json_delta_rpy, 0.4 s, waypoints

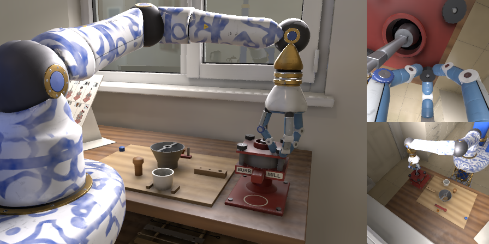R 459 -316 132, 0 0 -100, -18 -98 0, 19, tips 0 -18 145, 14 9 146, -16 8 145. Camera -244 -387 352, 89 41 -23, 42 -91 0

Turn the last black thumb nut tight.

{"arm": {"position": {"x": -0.3, "y": 0.9, "z": 1.7}, "rotation": {"roll": -0.2, "pitch": -0.2, "yaw": -55.4}, "grip": 0.03, "thumb": {"thumb_x": 0.0, "thumb_y": 13.5, "thumb_z": -6.7}, "index": {"index_x": -18.1, "index_y": -12.1, "index_z": -11.0}, "middle": {"middle_x": 18.4, "middle_y": -9.9, "middle_z": -10.9}}}
